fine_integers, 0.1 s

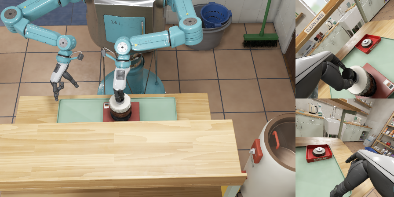R 505 -229 138, 29 31 -91, 72 -69 0, 66, tips 15 -8 124, 15 101 125, 6 43 74. L 540 18 196, 0 1 -100, -100 -1 0, 20, tips 15 -22 124, 15 -70 125, 7 -44 66. Base. Camera 1506 192 1572, -57 -3 -82, -7 100 1
50486,-22891,13832,-26761,-11453,-5941,6586,1483,-847,12394,1482,10129,12492,637,4349,7421,54027,1832,19557,-22306,22067,117,1974,1515,-2214,12398,1486,-7017,12538,669,-4358,6593,0,0,0

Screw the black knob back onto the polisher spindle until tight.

50456,-22894,13900,-26767,-11455,-5951,6583,1491,-862,12464,1479,10172,12558,638,4397,7390,53929,1815,19557,-16440,26766,-9,475,1634,-4191,11913,1749,-4777,11847,667,-4356,6438,-20,-3,0
